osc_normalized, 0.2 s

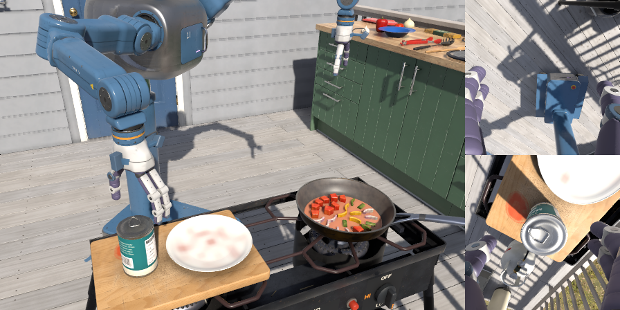R 412 -688 939, -1 1 -100, 99 -17 -1, 112, tips 0 -65 146, 12 64 147, -12 64 147. L 659 225 1028, 0 0 -100, 0 -100 0, 126, tips 0 75 145, 12 -74 147, -12 -74 147. Camera 847 -1213 1394, -35 82 -46, 92 39 0

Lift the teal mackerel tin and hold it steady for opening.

[0.000, 0.000, 0.000, 0.000, 0.000, 0.000, -0.78, 0.000, 0.000, 0.000, 0.000, 0.000, 0.000, 0.000, 0.000, 0.000, 0.000, 0.000, 0.000, 0.000, 0.000, 0.000, -1.00, 0.000, 0.000, 0.000, 0.000, 0.000, 0.000, 0.000, 0.000, 0.000]
